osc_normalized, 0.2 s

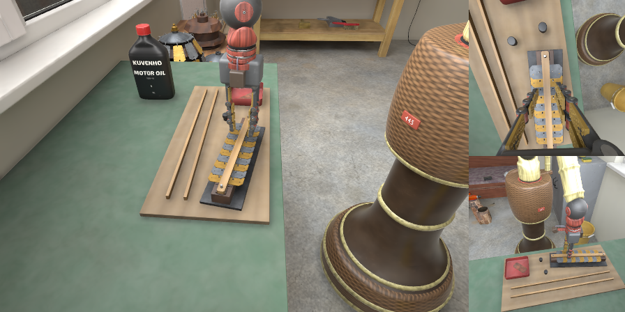R 655 -81 88, -1 0 -100, -87 49 0, 38. Camera 824 507 504, -18 -74 -65, -97 26 -2

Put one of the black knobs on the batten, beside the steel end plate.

[-0.079, -0.145, 0.052, -0.002, -0.003, -0.131, 0.42]
